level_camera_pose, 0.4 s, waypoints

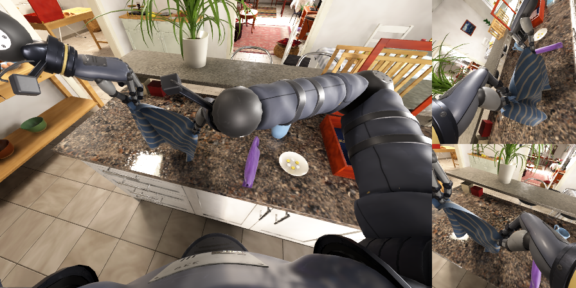R -55 296 298, -46 88 13, 16 -6 98, 0, tips 16 38 126, 24 51 126, 7 49 127, -10 43 56, -22 42 51. L -230 245 351, 7 96 25, -90 17 -40, 0, tips 12 -34 125, 23 -46 124, 8 -50 126, -10 -43 56, -22 -42 51. Base. Head -6 52. Camera 546, 0 78 62, 100 0 0
R486574325454588513516494598000t500500500i500500500m500500500r500500500l500500500 L443561338507596525410517460000t500500500i500500500m500500500r500500500l500500500 B500500500 E500500

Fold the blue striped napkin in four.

R489569321464593510515495599000t500515495i498494498m499493497r501499500 L442564335508596527404515475000t504482494i498506498m498508496 E502500
